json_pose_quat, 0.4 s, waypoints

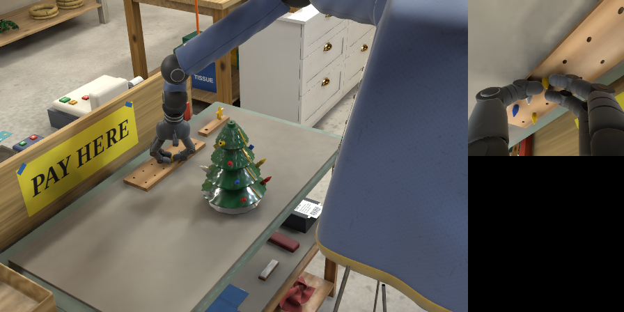R 910 -326 31, 22 -7 -97, 76 64 12, 4, tips 0 -16 158, 15 14 160, -15 8 160. Base. Camera -152 899 1070, 46 -70 -54, -85 -53 -3
{"arm": {"position": [0.910, -0.326, 0.031], "rotation": [0.113, 0.423, 0.899, 0.016], "gripper": 0.004, "thumb": [0.000, -0.016, 0.158], "index": [0.015, 0.014, 0.160], "middle": [-0.015, 0.008, 0.160]}, "base": [0.000, 0.000, 0.000]}

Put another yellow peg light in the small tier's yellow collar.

{"arm": {"position": [0.910, -0.326, 0.055], "gripper": 0.003, "thumb": [0.000, -0.014, 0.158], "index": [0.015, 0.012, 0.159], "middle": [-0.015, 0.011, 0.159]}}
